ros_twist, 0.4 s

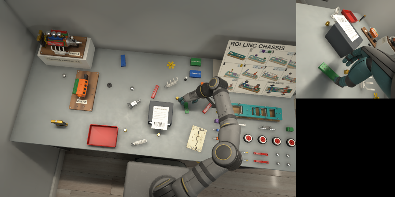R 494 -78 65, 0 -3 -100, -18 98 -3, 41, tips 12 12 104, 18 66 105, 3 66 105. Base. Camera 139 89 1153, 31 3 -95, 11 -99 0

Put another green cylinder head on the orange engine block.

twist: {linear: {x: 0.000, y: -0.001, z: -0.030}, angular: {x: 0.02, y: 0.00, z: 0.00}}
gripper: {position: 0.041}
thumb: {thumb_x: 0.000, thumb_y: 0.000, thumb_z: 0.000}
index: {index_x: 0.000, index_y: 0.000, index_z: 0.000}
middle: {middle_x: 0.000, middle_y: 0.000, middle_z: 0.000}
cmd_vel: {linear: {x: 0.000, y: 0.000}, angular: {z: 0.000}}
